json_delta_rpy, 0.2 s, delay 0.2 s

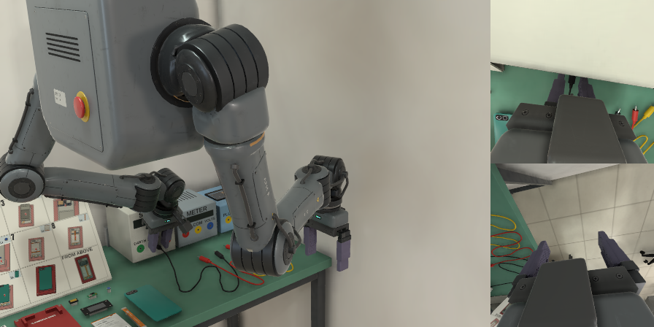R 463 -23 114, 0 0 -100, 0 -100 0, 94. L 261 418 51, 0 38 -93, 100 -1 0, 28. Base. Camera -435 -935 764, 57 76 -31, 80 -60 -4

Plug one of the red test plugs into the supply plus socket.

{"left": {"position": {"x": -0.2, "y": -4.5, "z": 9.5}}}
